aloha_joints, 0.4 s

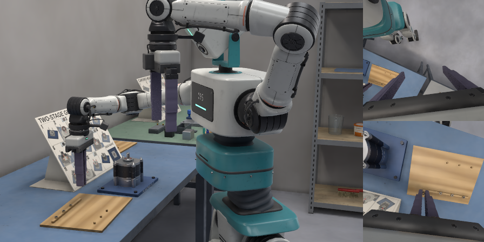R joints 73 42 -72 93 -103 97 -104, 498 -220 925, 1 0 -100, 46 89 0, 9. L joints -6 135 35 107 -40 95 -143, 337 285 1225, 0 0 -100, 0 100 0, 128. Torso joints 393. Base. Camera 610 1371 1450, -27 -94 -20, -96 28 0
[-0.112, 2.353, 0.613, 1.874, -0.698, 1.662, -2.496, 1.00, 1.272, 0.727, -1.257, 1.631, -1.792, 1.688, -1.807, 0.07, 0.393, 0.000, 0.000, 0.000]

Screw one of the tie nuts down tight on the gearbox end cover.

[-0.111, 2.353, 0.614, 1.875, -0.698, 1.662, -2.495, 1.00, 1.272, 1.009, -1.195, 1.901, -1.686, 1.732, -1.950, 0.00, 0.393, 0.000, 0.000, 0.000]
